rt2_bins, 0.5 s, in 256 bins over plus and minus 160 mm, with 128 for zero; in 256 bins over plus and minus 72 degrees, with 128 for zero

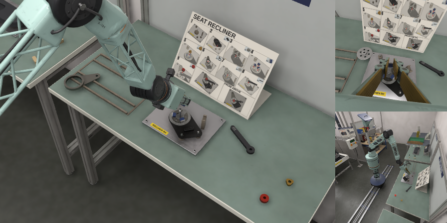R 754 -602 1008, 57 -30 -77, -45 -89 1, 17. Base. Camera -339 -709 2242, 63 10 -77, 16 -99 0

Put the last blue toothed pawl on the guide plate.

0 128 128 112 129 128 126 244 128 128 128
